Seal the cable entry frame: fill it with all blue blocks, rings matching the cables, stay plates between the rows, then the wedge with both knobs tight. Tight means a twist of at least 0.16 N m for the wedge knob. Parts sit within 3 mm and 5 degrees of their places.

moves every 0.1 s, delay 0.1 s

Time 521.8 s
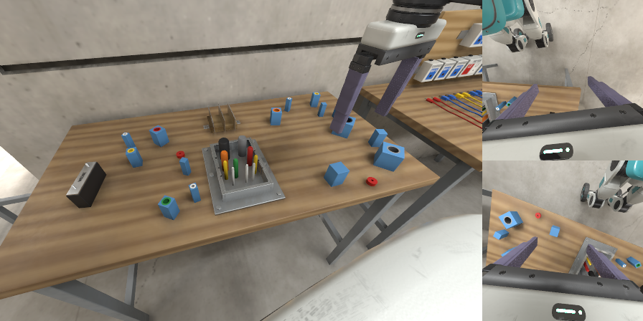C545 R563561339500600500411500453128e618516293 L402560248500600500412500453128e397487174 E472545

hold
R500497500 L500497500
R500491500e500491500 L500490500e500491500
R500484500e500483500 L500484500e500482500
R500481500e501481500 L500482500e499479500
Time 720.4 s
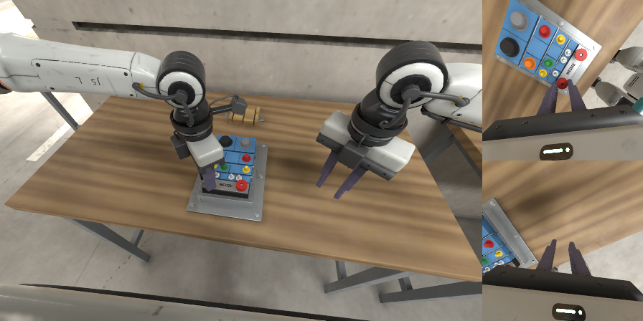C552 R550600306500600500573500432032e617540272 L479606315500600500533500406026e407526300 E505552

L500500501500535500505
L500500501500513500500
L501500499500483500500
L501500498500458500500
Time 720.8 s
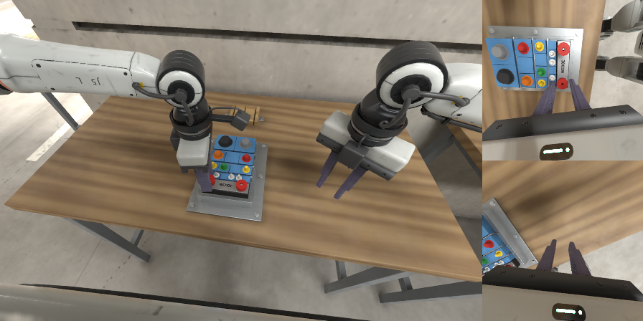C552 R550600306500600500573500432032e617540272 L479606315500600500507500400036e407526300 E505552

L501500498500447500500e502495500
L501500499500445500500
L501500499500445500500
L501500499500445500500
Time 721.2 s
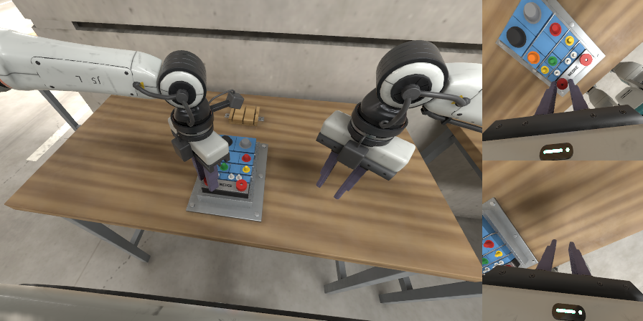C552 R550600306500600500573500432032e617540272 L480606314500600500581500442031e407525300 E505552

L502500499500445500500e502494500
L502500499500445500500
L502500500500445500500
L502500500500449500488
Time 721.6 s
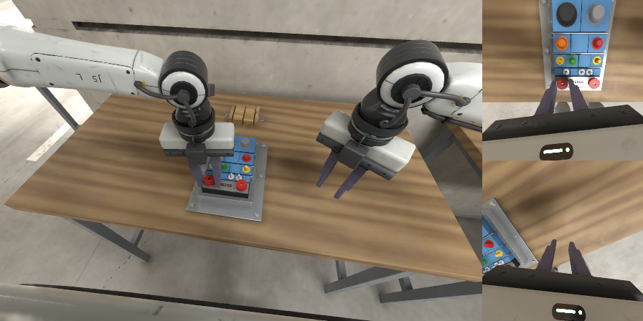C552 R550600306500600500573500432032e617540272 L481606314500600500599500510031e408523301 E505552

L501500501500465500500
L500500500500487500500
L499500500500518500500
L498500499500542500500e498500499
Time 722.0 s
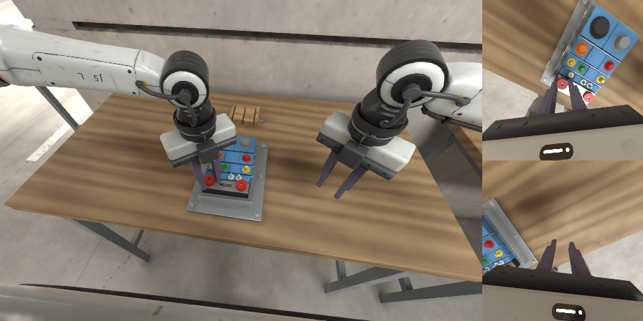C552 R550600306500600500573500432032e617540272 L481606314500600500592500539027e409523301 E505552

L498500500500553500500
L498500500500555500491
L498500501500555500500
L498500501500555500500e499502500
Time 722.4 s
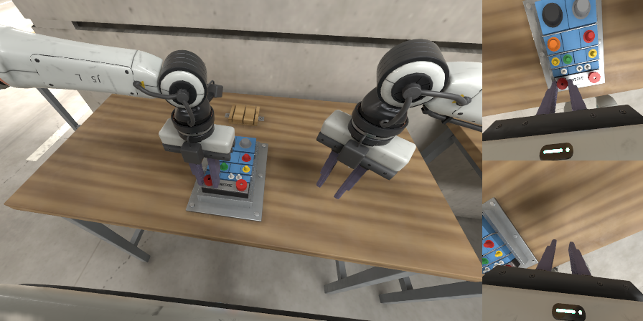C552 R550600306500600500573500432032e617540272 L480606314500600500592500460027e408524300 E505552

L498500501500555500500
L499500501500555500500
L499500502500555500500
L499500502500551500510
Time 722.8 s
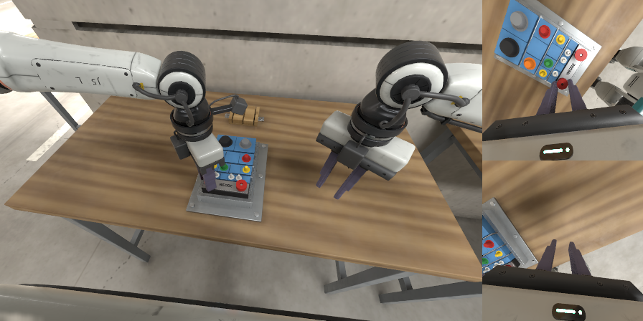C552 R550600306500600500573500432032e617540272 L479606315500600500533500405027e407526300 E505552

L500500501500534500504e501499500
hold
L500500499500483500500
L500500498500458500500
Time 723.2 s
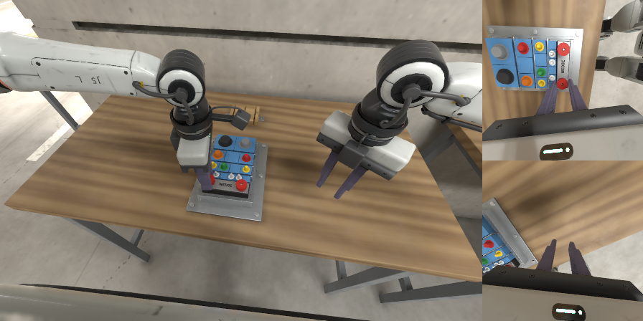C552 R550600306500600500573500432032e617540272 L479606315500600500514500401037e407526300 E505552

L501499498500447500500
L502499499500445500500
L502500499500445500500e502494500
L501501499500445500500
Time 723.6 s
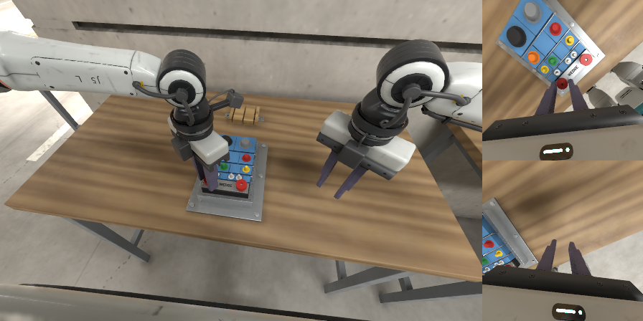C552 R550600306500600500573500432032e617540272 L480606314500600500575500434031e407525300 E505552

L501500499500445500500
L502500500501445500500
L503500500501446500500
L502500500500449500488e505495501
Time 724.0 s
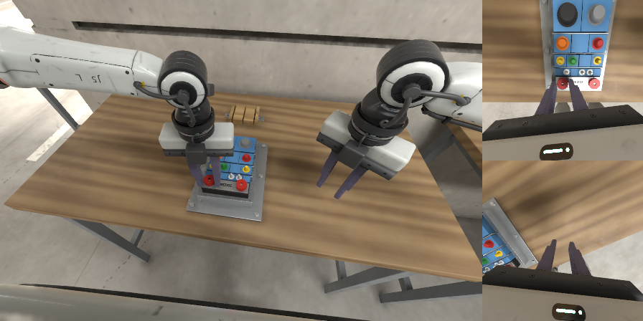C552 R550600306500600500573500432032e617540272 L480606314500600501599500510031e408524300 E505552

L501500500500465500500
L500500500500487500500
L499500500500518500500
L498500500500542500500
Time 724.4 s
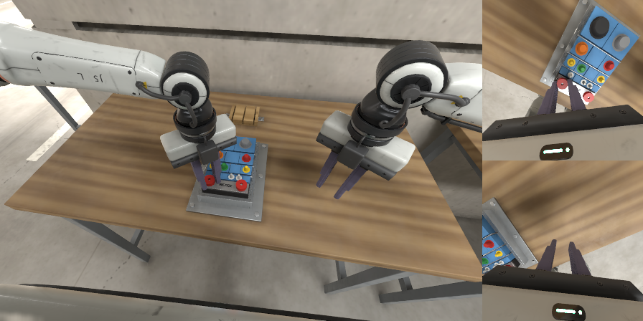C552 R550600306500600500573500432032e617540272 L481606314500600500592500539025e409523301 E505552

L498500500500553500500
L498500500500555500500
L498500500500555500500e498501499
L498500501500555500500
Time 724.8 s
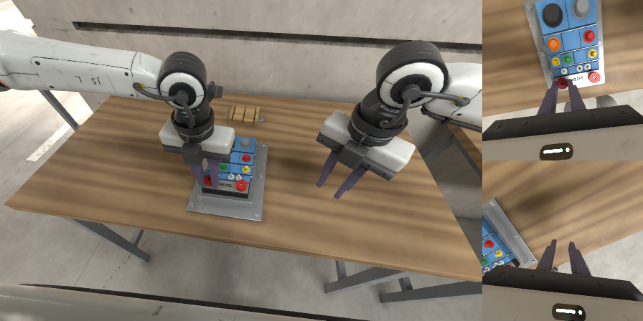C552 R550600306500600500573500432032e617540272 L480606314500600501592500460025e407524300 E505552

L499500501500555501500
L499500501500555501500
L499500501500555500500e500501500
L499500502500551500510
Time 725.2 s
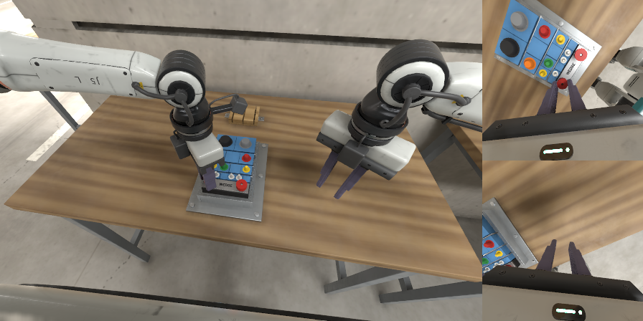C552 R550600306500600500573500432032e617540272 L479606315500600500533500406025e407526300 E505552

L500500502500535501506
L500500501500516501500
L500500500500505500500
hold
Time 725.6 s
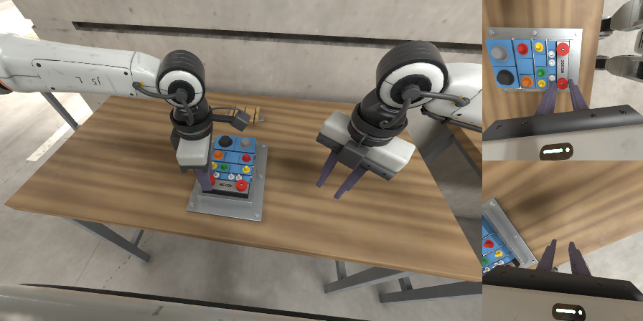C552 R550600306500600500573500432032e617540272 L479606315500600500500500400031e407526300 E505552

hold
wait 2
L500500499500477500500
L500500499500454500500
L501500498500446500500
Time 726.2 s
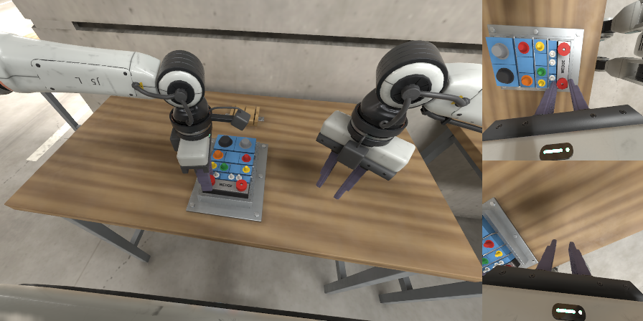C552 R550600306500600500573500432032e617540272 L479606315500600500513500401031e407526300 E505552

L501500498500446500500e503494500
L502500499500445500500
L502499499500445500500
L502500499500445500500
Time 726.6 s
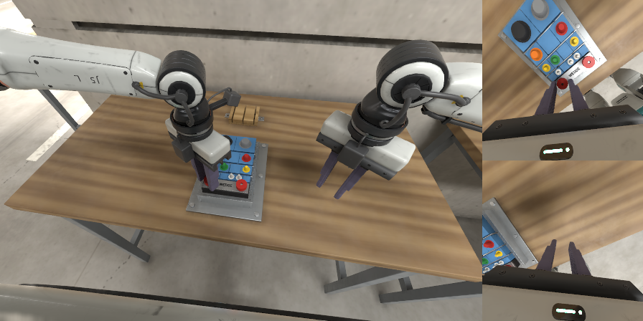C552 R550600306500600500573500432032e617540272 L480606314500600500587500451031e408524300 E505552

L502500499500445500500
L502500500500445500500e502494500
L502500501500449500488
L501500501500466500500
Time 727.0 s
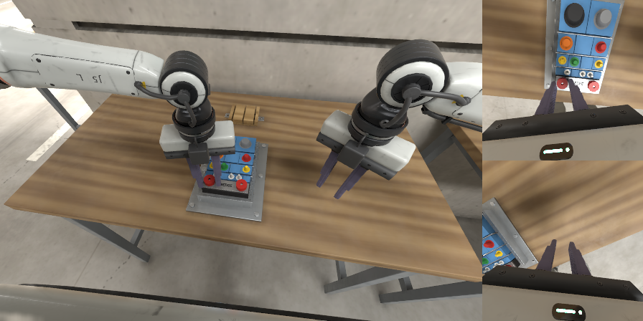C552 R550600306500600500573500432032e617540272 L481606314500600500598500521031e408523301 E505552

hold
L499500500500517500500
L498500499500542500500
L498500499500553500500
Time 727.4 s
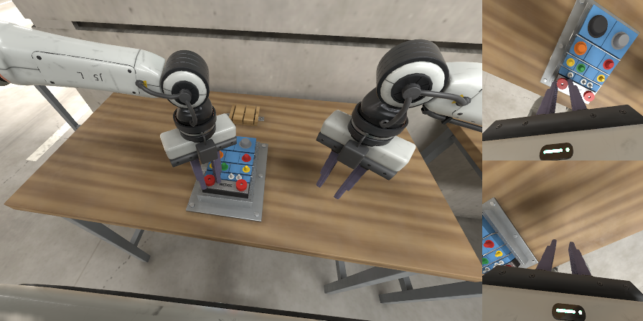C552 R550600306500600500573500432032e617540272 L481606314500600500595500530027e408523301 E505552

L498500500500555500500e497501499
L498500500500555500491
L498500501500555500500
L499500501500555500500
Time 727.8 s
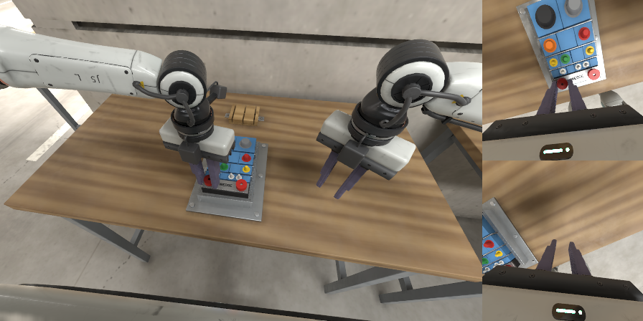C552 R550600306500600500573500432032e617540272 L480606314500600500592500460027e408524300 E505552

L499500502500555500500
L499500502500555500500e500500500
L499500502500552500510
L500500501500535500504
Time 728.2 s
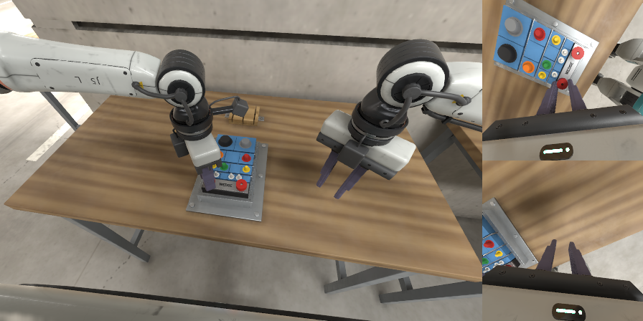C552 R550600306500600500573500432032e617540272 L479606315500600500524500403027e407526300 E505552

L500500500500512500500
L500500499500482500500
L500500498500458500500
L501500498500447500500
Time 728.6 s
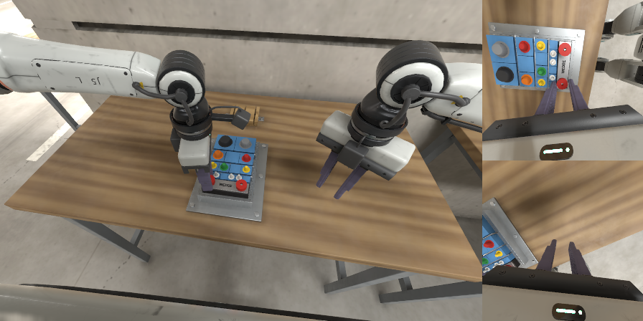C552 R550600306500600500573500432032e617540272 L479606315500600500523500403031e407526300 E505552

L501500499500445500500e502494500
L502499499500445500500
L502499499500445500500
L502500499500446500500
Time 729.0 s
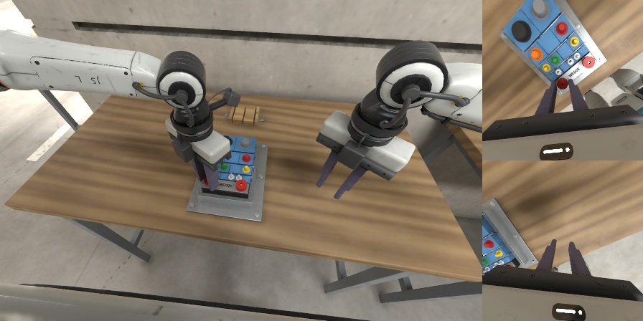C552 R550600306500600500573500432032e617540272 L480606314500600500587500451031e408524301 E505552

L502501499500446500500
L502500500500445500500e502495500
L502500501500448500488
L501500501500465500500
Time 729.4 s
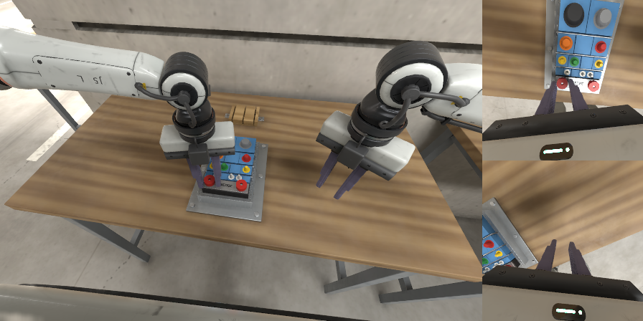C552 R550600306500600500573500432032e617540272 L481606314500600500595500530031e409523301 E505552

L500500500500488500500
L499500499500518500500
L498500499500542500500
L498500499500553500500e497501499
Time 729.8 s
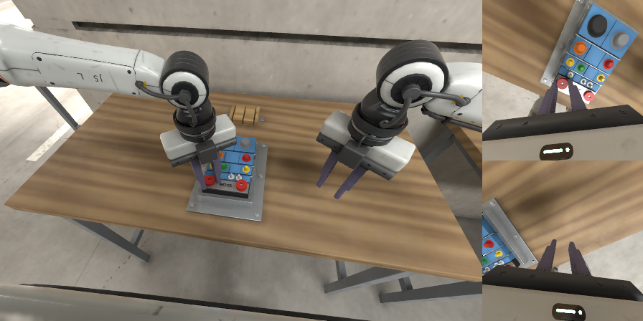C552 R550600306500600500573500432032e617540272 L481606314500600500595500530026e408524301 E505552

L498500500500555500492
L498500501500555500500
L498500501500555500500
L498500501500554500500
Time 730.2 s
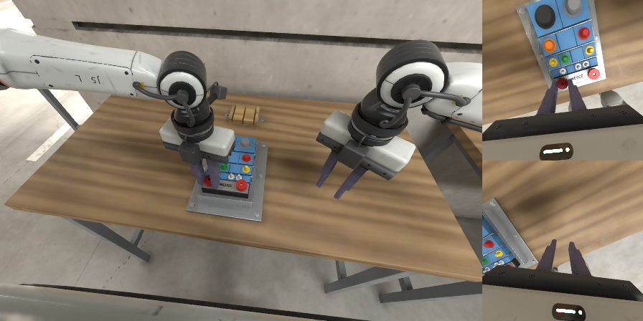C552 R550600306500600500573500432032e617540272 L480606314500600500592500460026e407524300 E505552

L499500501500554500500e500501500
L499500502500555500500
L500500502500552500510
L500500501500535500505
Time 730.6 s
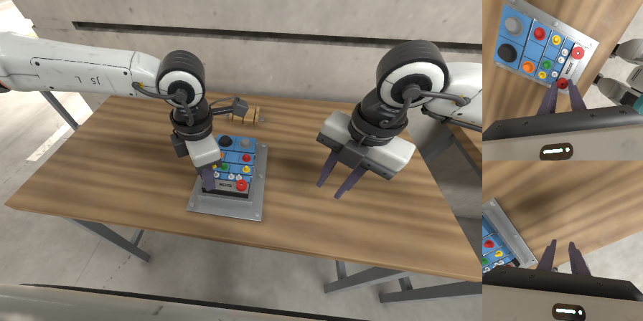C552 R550600306500600500573500432032e617540272 L479606315500600500524500403026e407526300 E505552

L500499500500513500500
L500500499500483500500
L500500499500458500500e502496500
L501500499500447500500
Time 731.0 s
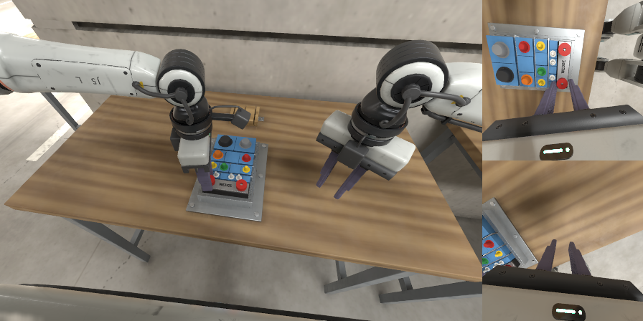C552 R550600306500600500573500432032e617540272 L479606315500600500523500403031e407526300 E505552

L502500498501445500500
L501500498500445500500
L501500499500445500500e502495500
L502500499500445500500
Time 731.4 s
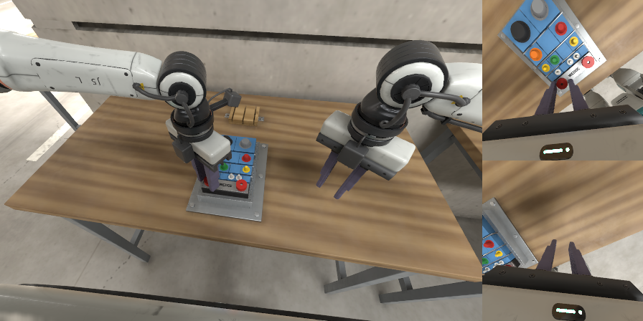C552 R550600306500600500573500432032e617540272 L480606314500600500587500450031e408524300 E505552

L502500499500445500500
L502500500500445500500
L502500501500449500488e502494500
L502500501500465500500
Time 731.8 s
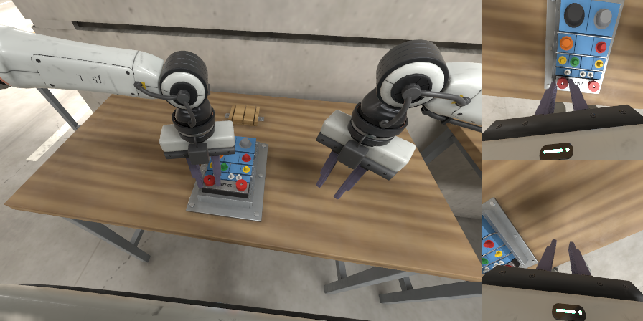C552 R550600306500600500573500432032e617540272 L481606314500600500596500530031e409523301 E505552

L501500500500484500500
L500500500500495500500
hold
hold
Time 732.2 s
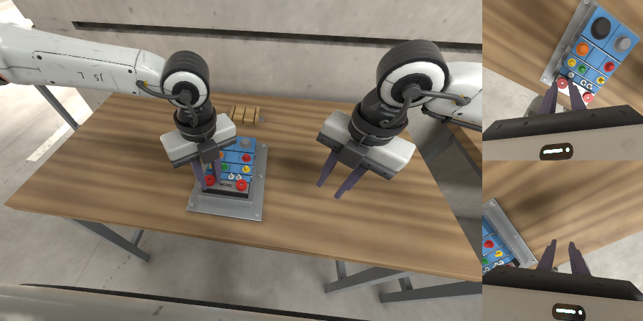C552 R550600306500600500573500432032e617540272 L481606314500600500586500551026e409522301 E505552

hold
L500500500500500500492
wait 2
L499500500500523500500
L498500500500546500500
L498500500500554500500
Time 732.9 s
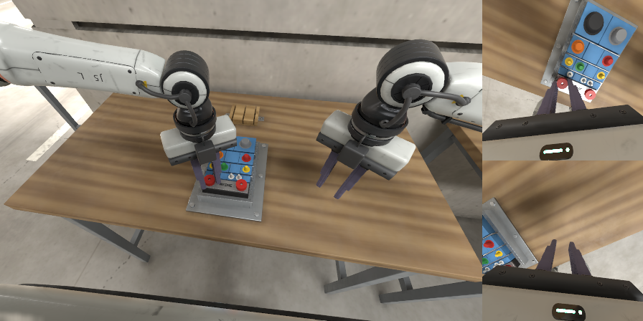C552 R550600306500600500573500432032e617540272 L481606314500600500598500520026e408523301 E505552

L498500500500554500500
L498500500500555500500e497501499
L498499500500555500500
L499499501500555500500
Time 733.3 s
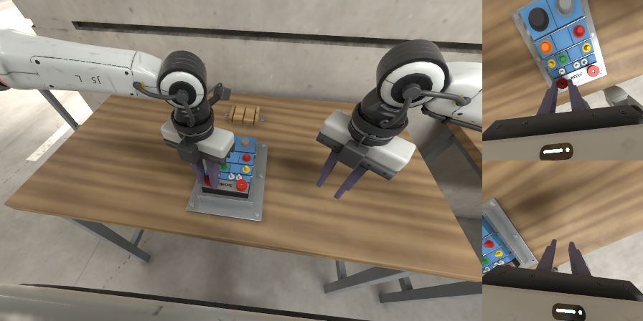C552 R550600306500600500573500432032e617540272 L480606314500600500582500442026e407525300 E505552

L499500502500555500500
L499500502500555500500e500501500
L500500502500551500510
L500499501500535500505
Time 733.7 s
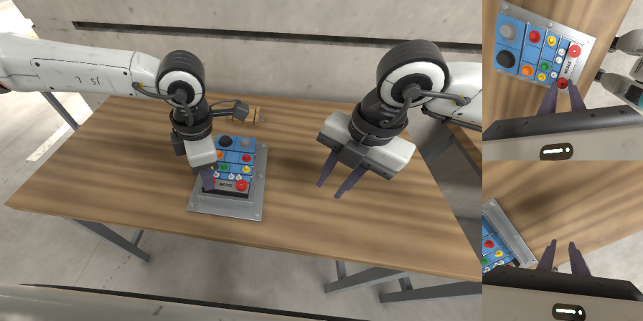C552 R550600306500600500573500432032e617540272 L479606315500600500515500401026e407526300 E505552

L501499500500513500500
L501499499500483500500
L500500499500458500500
L500500498500447500500
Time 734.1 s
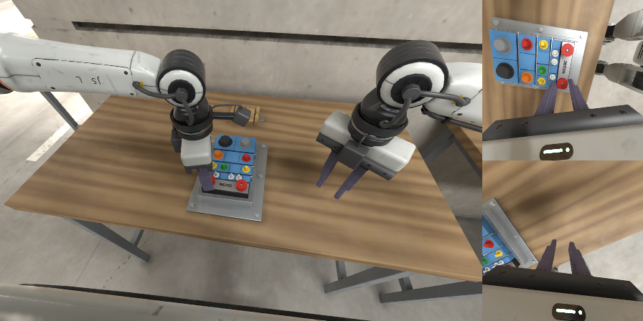C552 R550600306500600500573500432032e617540272 L479606315500600500532500405031e407526300 E505552

L501500498500445500500e502495500
L502500498500445500500
L502500499500445500500
L501501499500445500500
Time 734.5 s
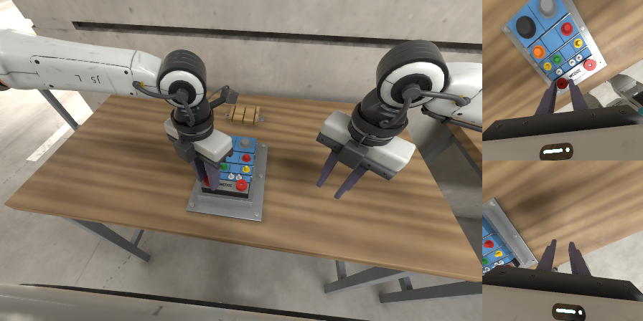C552 R550600306500600500573500432032e617540272 L480606314500600500587500450031e407525300 E505552

L501501500500445500500e503494500
L502500500500445500500
L503499501500448500488
L501500500500465500500
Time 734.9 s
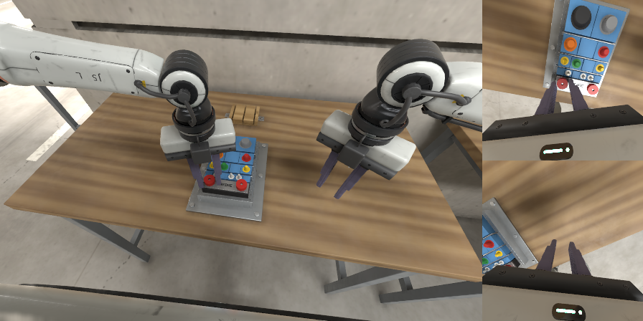C552 R550600306500600500573500432032e617540272 L481606314500600500595500530031e408523301 E505552

L500500500500488500500
L499500500500518500500
L498500500500542500500
L498500500500553500500
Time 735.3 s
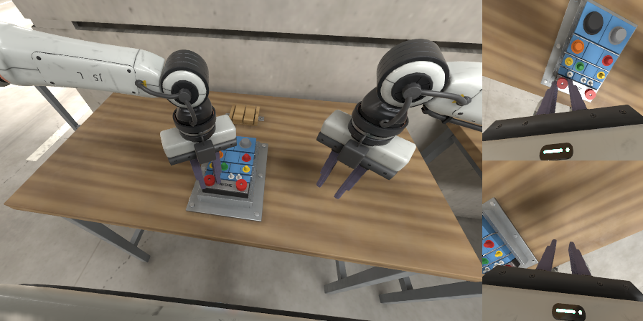C552 R550600306500600500573500432032e617540272 L481606314500600500595500530027e409523301 E505552

L498500500500555500491e499502500
L498500500500555500500
L498500500500555500500
L499500501500555500500
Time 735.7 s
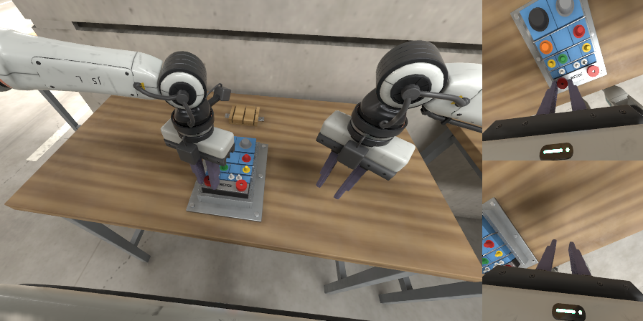C552 R550600306500600500573500432032e617540272 L480606314500600500587500451027e408525300 E505552

L499500501500555500500e500502500
L499500502500555500500
L500500502500551500510
L500500501500534500504
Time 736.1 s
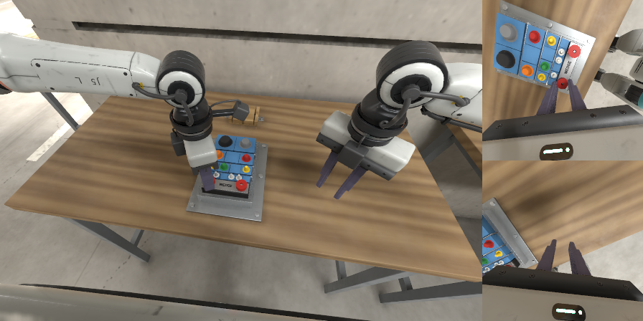C552 R550600306500600500573500432032e617540272 L479606315500600500515500401027e407527300 E505552

hold
L500500499500483500500e502496500
L501500498500458500500
L501500498500447500500
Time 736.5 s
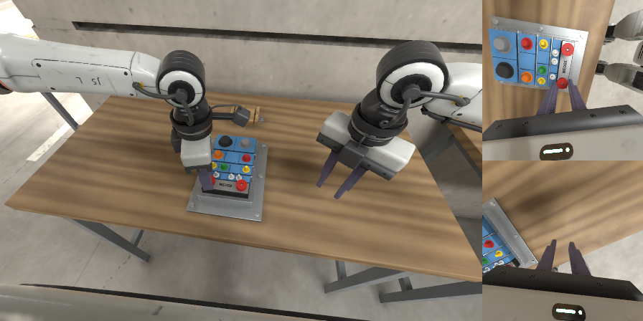C552 R550600306500600500573500432032e617540272 L479606315500600500533500405027e407526300 E505552

L501500499500445500500
L502500499500445500500e502495500
L502500499501445500500
L501500499500445500500
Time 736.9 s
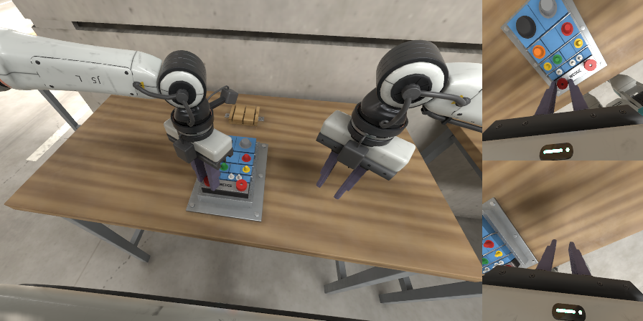C552 R550600306500600500573500432032e617540272 L480606314500600500592500460031e408524300 E505552

L502499500500445500500
L502500500500445500500
L502500500500449500488e502494500
L501500501500466500500
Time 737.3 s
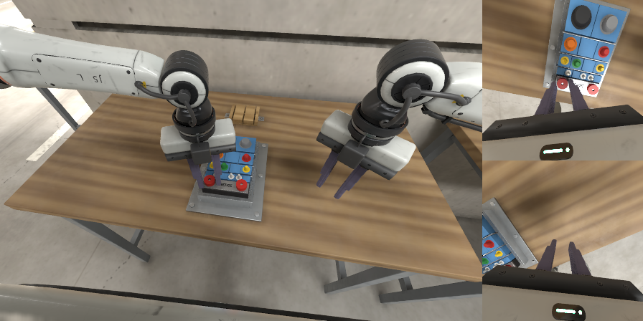C552 R550600306500600500573500432032e617540272 L481606314500600500593500538027e409523301 E505552

hold
L500500500500517500500
L499500500500542500492
L498500499500553500500
